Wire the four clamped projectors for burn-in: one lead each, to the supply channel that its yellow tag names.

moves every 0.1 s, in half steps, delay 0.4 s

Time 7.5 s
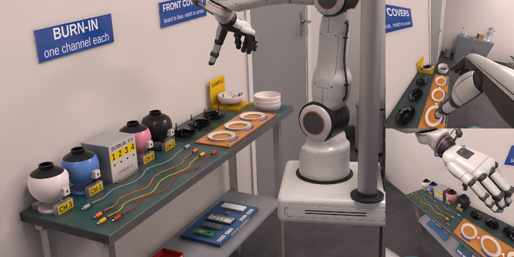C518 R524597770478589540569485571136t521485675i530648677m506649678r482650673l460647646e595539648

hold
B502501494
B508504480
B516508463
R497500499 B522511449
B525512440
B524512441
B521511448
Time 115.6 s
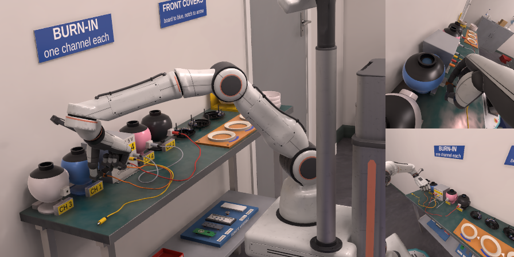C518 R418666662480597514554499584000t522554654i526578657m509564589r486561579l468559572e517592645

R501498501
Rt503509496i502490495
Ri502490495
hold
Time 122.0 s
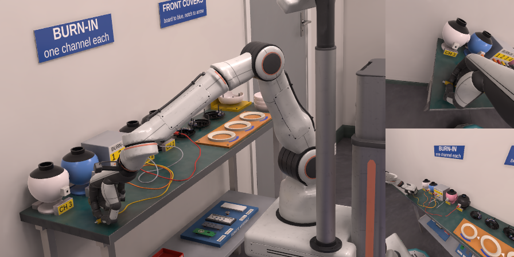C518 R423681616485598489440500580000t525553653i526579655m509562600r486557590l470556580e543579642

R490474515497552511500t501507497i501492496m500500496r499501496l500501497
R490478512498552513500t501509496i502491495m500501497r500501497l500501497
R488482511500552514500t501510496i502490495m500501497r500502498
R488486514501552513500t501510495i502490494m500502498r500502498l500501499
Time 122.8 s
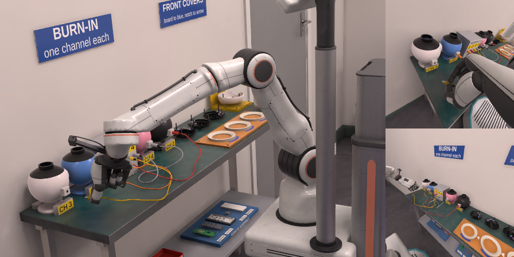C518 R418666621465594499498500600000t525554654i527579656m510563590r486559581l469559573e535583636

R468512524503526506500
R472514520503514503500
R484508515
R496502504
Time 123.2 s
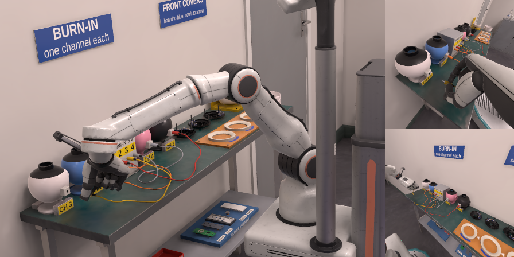C518 R414664625459590516535500593000t525554654i527579656m509564589r485561580l469560572e523592630

Rt501510495i502489494
Rt500506497i501493496m500500499r500501499
Rt500504498i501495497
hold
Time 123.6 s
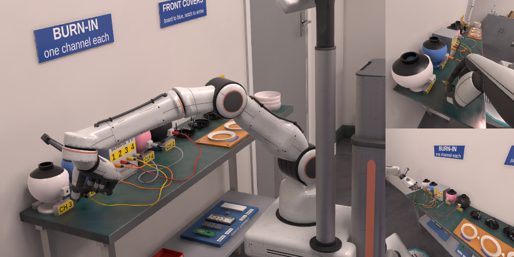C518 R408667629460589523548499588000t525554654i526579656m509564589r485561580l469560572e514600628

hold
Rm500500501
hold
hold
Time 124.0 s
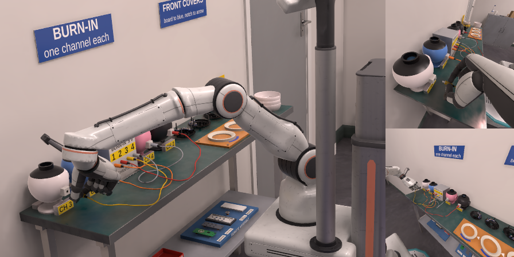C518 R408667629459588523548499588000t525554654i526579656m510564588r485562579l469560572e515599628

R493496507493502490500
R481494512488504478500
R477496516485504475500t500506497i501493497
R480498513488502478500t500508496i501492496
R484498512492500488500t500509496i501491495
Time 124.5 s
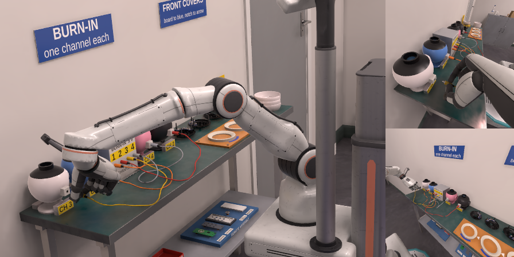C518 R408667629459588523548499588000t525553654i526579656m509564589r486562579l469560572e515599628

R486500508497500497500t501510495i502490494
R490496507t501509496i502491495
R493494501t500505498i501494497m500500499
hold
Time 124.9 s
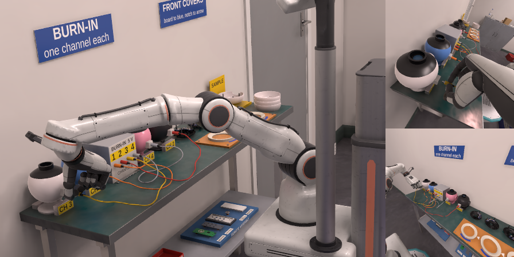C518 R404667631475596515550499587000t525553654i526579657m509564589r486562579l469560572e504611629

Rt500507497i501493496
Rt501508496i502492495
Rt501509496i502490495m500500501
R501496504t502513494i503487493r500499500
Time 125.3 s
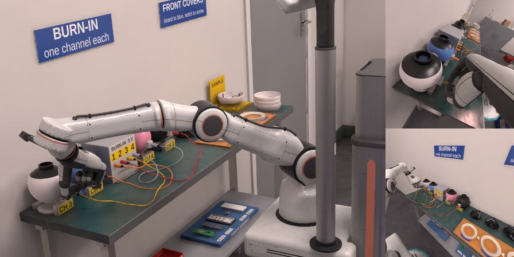C518 R402667632477596514550500586000t525554654i526579656m510564589r486562579l469560572e501616629

R501492507500504494500t503521489i504480488m500500502r500499501l501499501
R497494506499508493500t504525486i505477485m500500501
R491502503496508498500t504526485i504476484e462582495
R491502508m500500499r500501499e480548499
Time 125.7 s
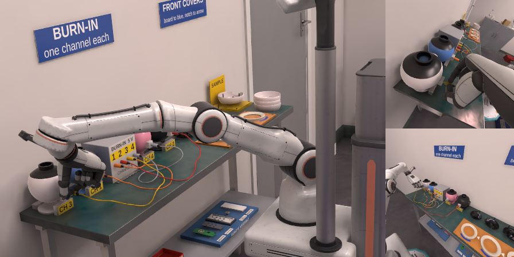C518 R402666632476596514550500586000t525554654i526579656m510564588r486562579l469560572e501616629

R497502511l500501499e491520503
R500500508
R503500506500500500500
hold
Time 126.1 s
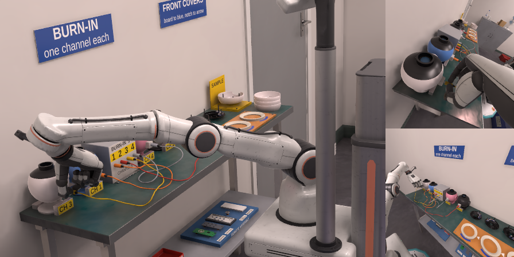C518 R401666632480597514554500584000t524554654i526579657m510564590r486561580l469559573e495628628

hold
R501500507t504524486i504477485
R500500508t503520489i503480488
R498500510t503516492i503484491
Rt503514493i502486492
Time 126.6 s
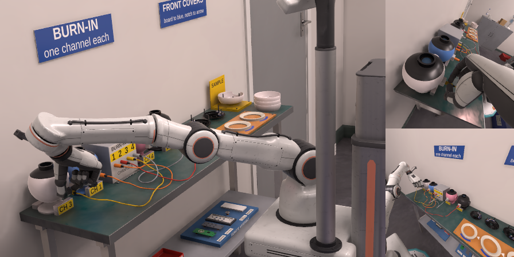C518 R400666633479597513554500584000t524554654i527579657m510564589r486561580l469560572e494630628

Rt503512494i499487492
Rt504511495i496487492
R503500506t505510495i500490494
R504500504i502491495e507484504
R506500503501500501500e511468503
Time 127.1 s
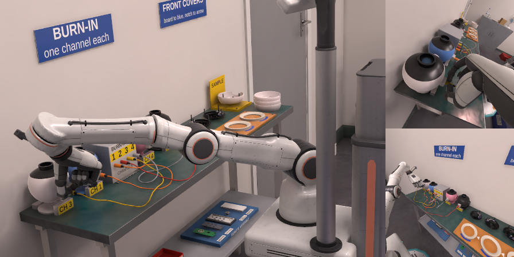C518 R400666633479597513554500584000t523554654i532579658m510564589r486561580l469560572e494631628

R506500503t506510496e514472503
R507500502i501492496
hold
hold
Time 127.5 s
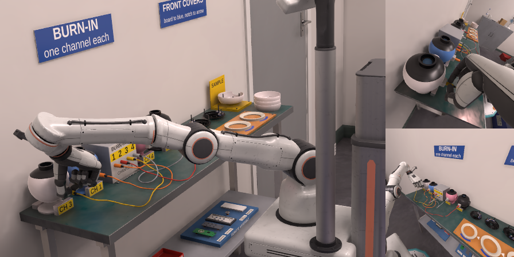C518 R399666633479597513554500584000t522553654i526578657m510564589r486561580l469560572e494630628

hold
R504500502500500503500
R507500502
hold
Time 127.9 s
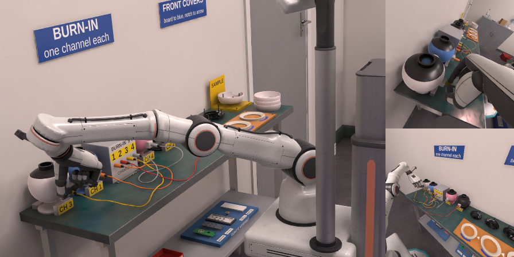C518 R400666633478597514553500585000t524553654i526578657m510564589r486561580l469560572e496625629

hold
Ri501493497
hold
Rt502508497i501495498
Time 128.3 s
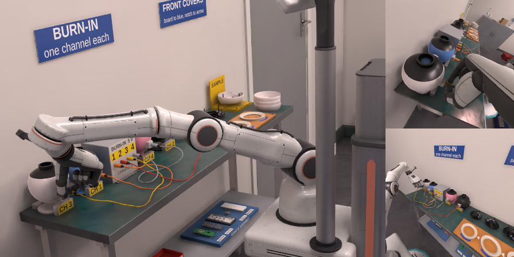C518 R400666633477596514553500585000t525552655i526577657m510564589r486561580l469560572e497622629

Rt500503499i500498499
Rt500499500i500501500
R504500502i500502500
R506500500501500501500t501498500i500503500
R507500499503500503500t500498500i499503500
R510498496503500506500t500494500i499507500m500499503r500499502l500499502
R523484489503500506500t499488501i498512500m500499508r500500505
R539466483503498506500t499487501i499511500m500497511r500497508l501498506
R554454479505494509500t499494500m499498510r500499504l502497508
